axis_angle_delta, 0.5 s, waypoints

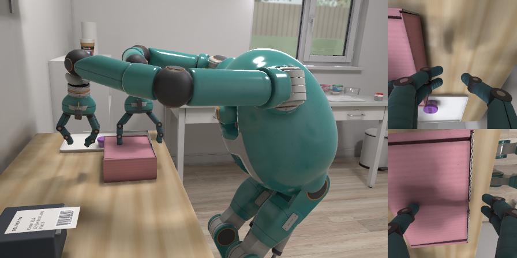R 441 -12 86, -4 11 -99, -100 7 4, 109, tips 0 -67 144, 12 58 147, -12 59 147. L 629 13 103, 6 -21 -98, 100 -5 7, 31, tips 0 24 145, 12 -24 146, -12 -24 146. Base. Camera 595 982 402, -31 -91 -27, -95 31 4

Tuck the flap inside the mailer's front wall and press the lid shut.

right position: 0.0 -0.5 1.4; rotation: 0.28 0.95 -0.16 1.7; gripper: 10.1; thumb: 0.0 0.9 0.2; index: 0.0 0.0 0.0; middle: 0.0 0.0 0.0
left position: -0.8 12.2 2.8; rotation: 0.13 -0.99 0.06 12.1; gripper: 3.0; thumb: 0.0 0.1 0.0; index: 0.0 0.1 0.1; middle: 0.0 0.1 0.1
base: 0.0 0.0 0.0
